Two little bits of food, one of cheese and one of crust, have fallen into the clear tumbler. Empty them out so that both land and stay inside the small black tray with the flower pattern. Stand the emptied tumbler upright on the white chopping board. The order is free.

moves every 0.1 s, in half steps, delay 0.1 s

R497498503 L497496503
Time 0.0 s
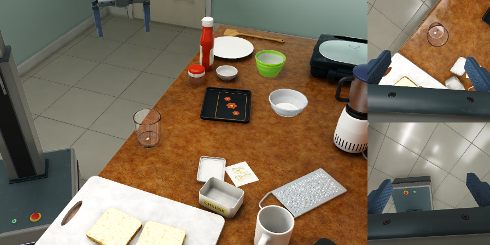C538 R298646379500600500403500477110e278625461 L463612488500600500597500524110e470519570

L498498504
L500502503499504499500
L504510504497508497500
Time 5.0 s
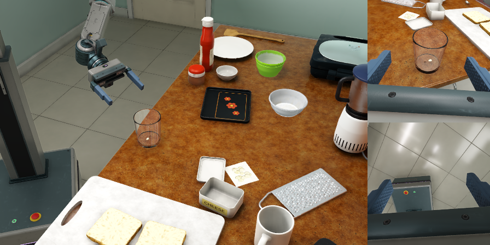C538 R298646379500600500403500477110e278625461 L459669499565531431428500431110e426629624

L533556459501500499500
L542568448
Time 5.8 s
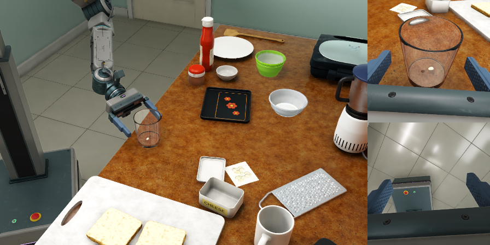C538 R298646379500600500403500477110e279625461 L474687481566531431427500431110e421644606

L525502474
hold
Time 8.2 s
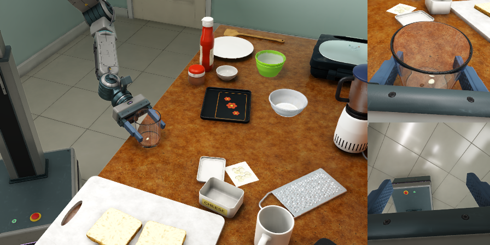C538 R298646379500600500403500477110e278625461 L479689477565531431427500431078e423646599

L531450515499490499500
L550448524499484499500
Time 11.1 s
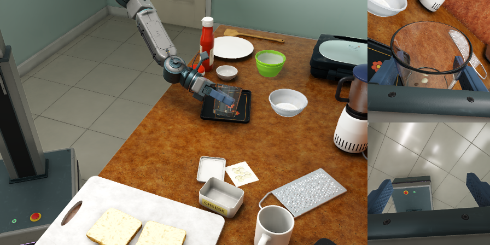C538 R298646379500600500403500477110e278625461 L541680502585531458483440422078e452622596

L497494503418470541500
L497494503428474537500
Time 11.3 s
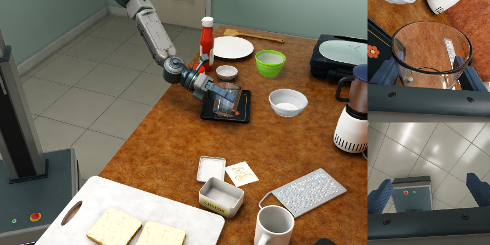C538 R298646379500600500403500477110e278625461 L541680502585531458498421439078e452623596

L499498501438478530500
L501502501447482525500
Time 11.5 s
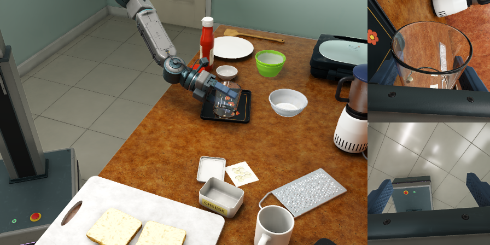C538 R298646379500600500403500477110e278625461 L541680502585531458512410458078e452623596

L503506500454484521500
L504504502460486518500
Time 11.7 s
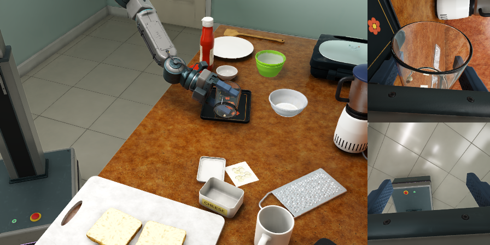C538 R298646379500600500403500477110e278625461 L541681502585531458522405477078e452624595

L504502504465488516500
L503498506471490513500
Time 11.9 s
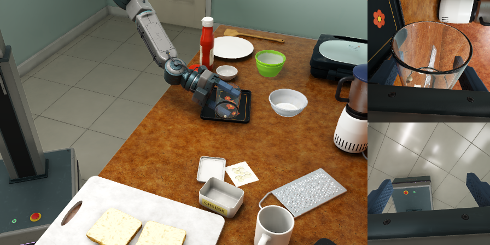C538 R298646379500600500403500477110e278625461 L542681502585531458527405486078e452624595

L500496508476492512500
L500496508480492511500
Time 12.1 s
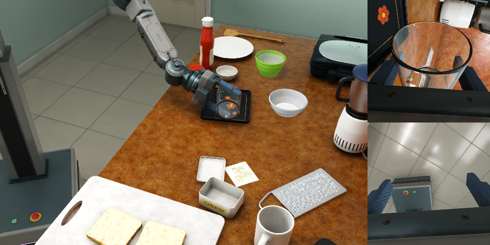C538 R298646379500600500403500477110e278625461 L543682503585530458532405497078e452624595

L500494508480494511500
L500494508481494509500
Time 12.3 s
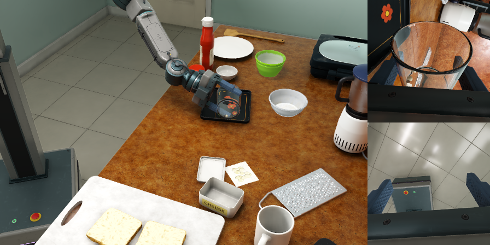C538 R298646379500600500403500477110e278625461 L543682503585531458535406503078e452624595

L500494508481494509500
L501494510481494509500
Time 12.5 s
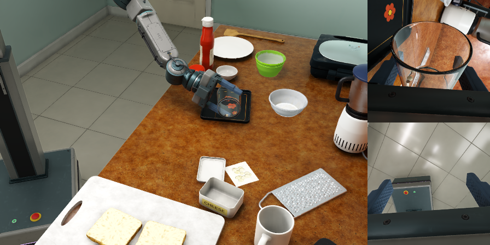C538 R298646379500600500403500477110e278625461 L543682504585531458537407507078e452624595

L500496511480492508500
L500496511480492508500
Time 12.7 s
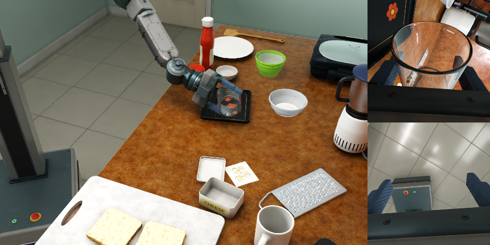C538 R298646379500600500403500477110e278625461 L543682504585531458539409512078e452623595

L498496510480492508500
L500494508481494509500
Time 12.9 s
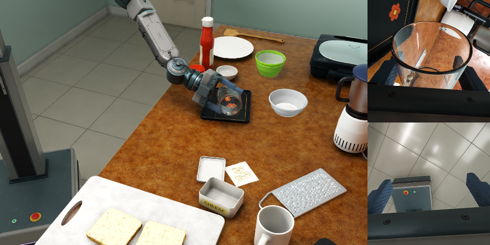C538 R298646379500600500403500477110e278625461 L544682505585531458541411518078e452623596

L500494508481494509500
L498494510481494509500
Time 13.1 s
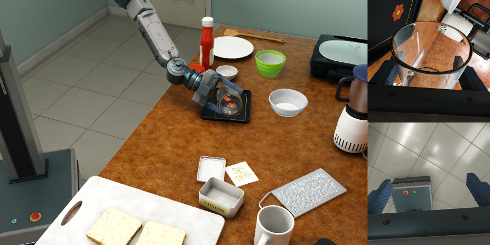C538 R298646379500600500403500477110e278625461 L544683506585531458543413525078e452623596

L498494510481494509500
L498494510480494508500
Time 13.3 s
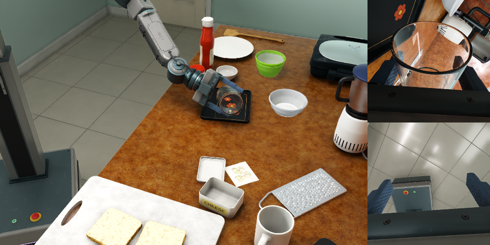C538 R298646379500600500403500477110e278625461 L544683506585531458545415529078e452623596

L498494510480494508500
L498496510483494508500
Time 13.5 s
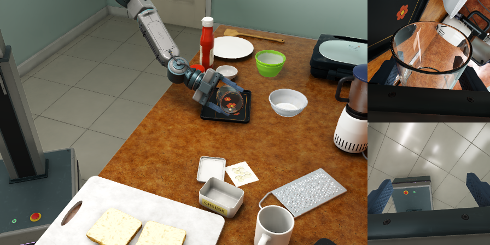C538 R298646379500600500403500477110e278625461 L544683507585531458546418534078e452622597

L498494510487496507500
hold
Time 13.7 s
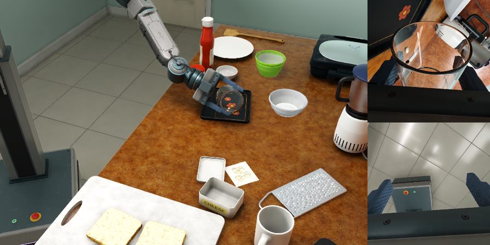C538 R298646379500600500403500477110e278625461 L544683507585530457548421539078e452622597

hold
L496494501
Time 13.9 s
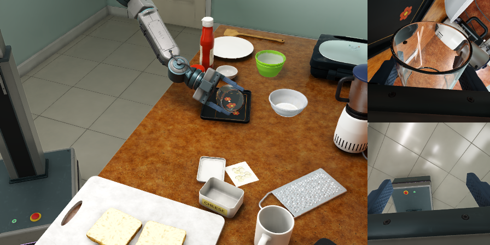C538 R298646379500600500403500477110e278625461 L544683508585531457548423541078e453622597

hold
hold
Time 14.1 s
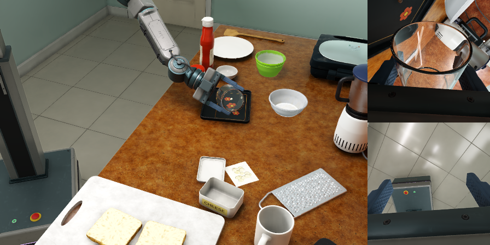C538 R298646379500600500403500477110e278625461 L544683508585531457549423542078e453622597

hold
hold
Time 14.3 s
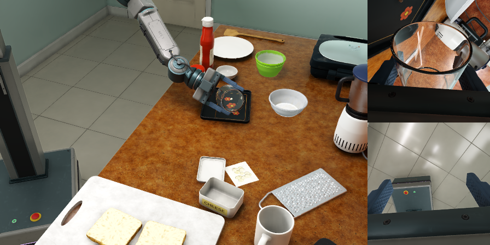C538 R298646379500600500403500477110e278625461 L544683508585531457549423542078e453622597

L496492501
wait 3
L496486501507504496500
L496478501516510491500
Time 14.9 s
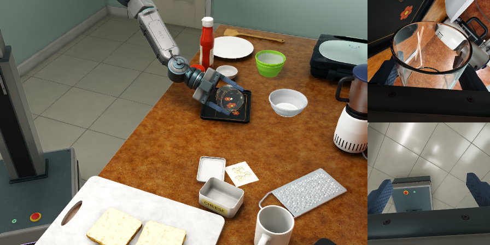C538 R298646379500600500403500477110e278625461 L544683508585531457549423542078e453622597

L493468498526516484500
L489462494533520480500
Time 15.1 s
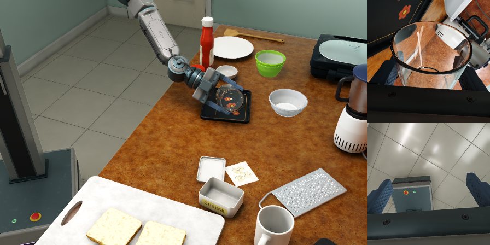C538 R298646379500600500403500477110e278625461 L544681508585531456548420536078e454619599

L479458486538522479500
L471460478539522477500
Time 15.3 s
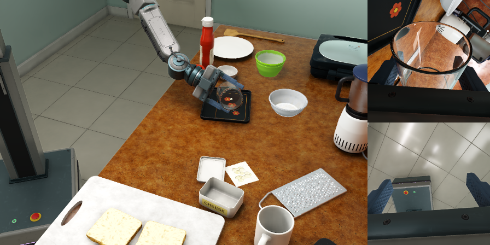C538 R298646379500600500403500477110e278625461 L543679507584531455545414525078e455617600

L460460466538524476500
L451464459538524476500
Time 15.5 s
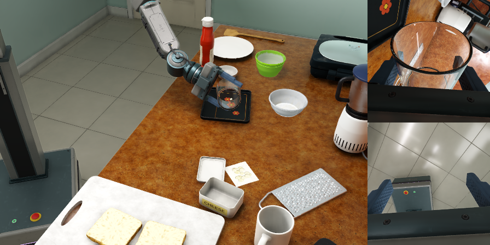C538 R298646379500600500403500477110e278625461 L542676506583531453542411516078e456616600

L441466448538524476500
L434470441538524476500
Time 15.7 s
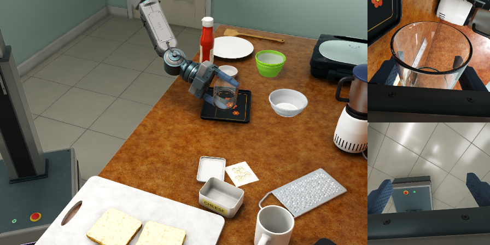C538 R298646379500600500403500477110e278625461 L539674502582530451537407503078e456614601

L426474432536524474500
L418476426536524474500
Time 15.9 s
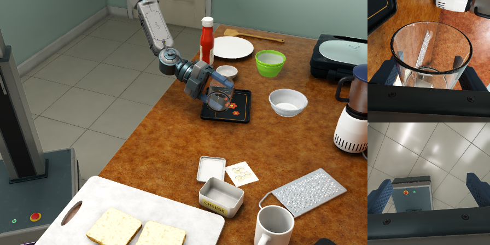C538 R298646379500600500403500477110e278625461 L534672498580531449530405491078e456615601

L412482420536524474500
L405484416536524474500
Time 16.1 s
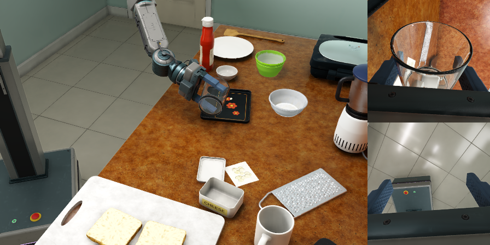C538 R298646379500600500403500477110e278625461 L528671492579531447523405479078e455618600

L401488411535524473500
L399490409536524472500
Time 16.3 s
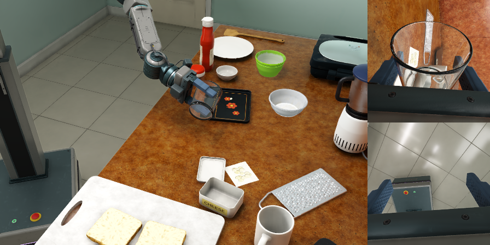C538 R298646379500600500403500477110e278625461 L521670485578531445514406468078e452623597

L396492406535524470500
L393492403535526470500
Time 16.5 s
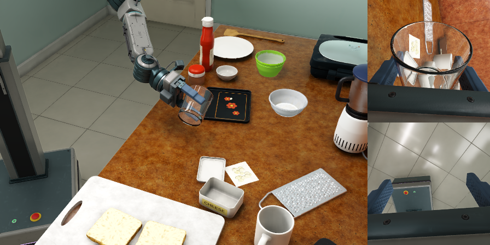C538 R298646379500600500403500477110e278625461 L513670478576531443505410458078e447629594

L392494401534526472500
L392492401534526472500
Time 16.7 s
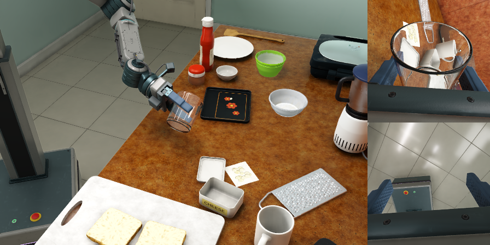C538 R298646379500600500403500477110e278625461 L505670470575531441495414449078e441637589

L392494401535524470500
L393494403534524469500
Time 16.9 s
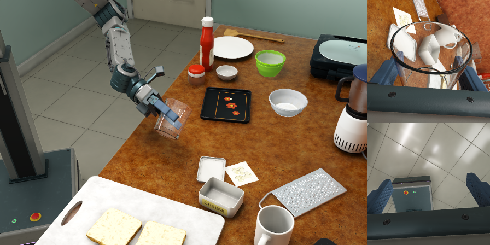C538 R298646379500600500403500477110e278625461 L496670462573531439484420441078e435643583

L395496404534524469500
L396496406532524470500
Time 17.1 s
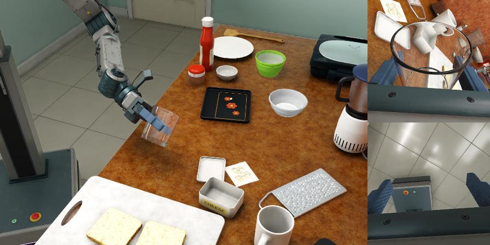C538 R298646379500600500403500477110e278625461 L488670454572531437474428435078e427649577

L400500410534524469500
L403502413531526469500
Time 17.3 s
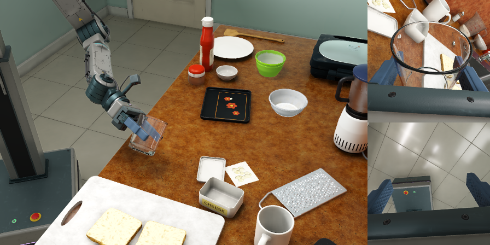C538 R298646379500600500403500477110e278625461 L480670446570531436464437431078e420653570

L408506419532526467500
L412508423530526467500
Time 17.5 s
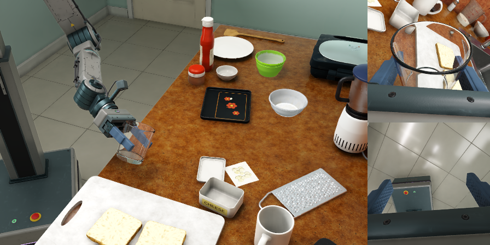C538 R298646379500600500403500477110e278625461 L472670439568531434454448428078e412656563

L419514430531524466500
L427516436530524467500
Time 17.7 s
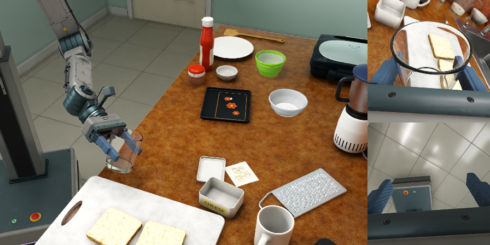C538 R298646379500600500403500477110e278625461 L464672431566531431443461428078e403659555

L436518442530524467500
L444522451530524467500
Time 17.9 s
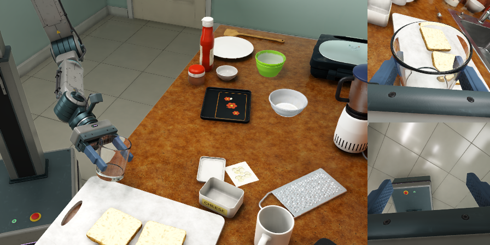C538 R298646379500600500403500477110e278625461 L459673426565530430437471429078e401659553

L453526461527524467500
L461530470525520471500
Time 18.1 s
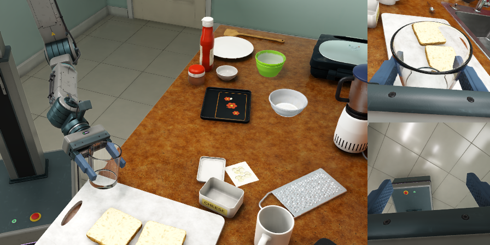C538 R298646379500600500403500477110e278625461 L455675422563531428430483431078e397659549

L475536482516514479500
L485538490509508489500
